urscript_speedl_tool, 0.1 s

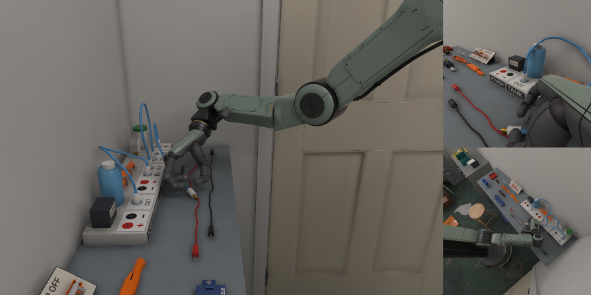R -84 445 824, 21 82 -53, -89 -5 -44, 11, tips 22 35 129, 23 78 131, 8 53 90, -13 49 79. Base. Camera 467, 0 37 93, 100 0 0

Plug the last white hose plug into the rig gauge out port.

speedl(in_tool([-0.030, -0.003, 0.040, 0.00, 0.00, 0.00]), a=5)
rq_move(230)
set_thumb([0.000, 0.000, 0.000])
set_index([0.000, 0.000, 0.000])
set_middle([0.000, 0.000, 0.000])
set_ring([0.000, 0.000, 0.000])
set_base([0.000, 0.000, 0.00])
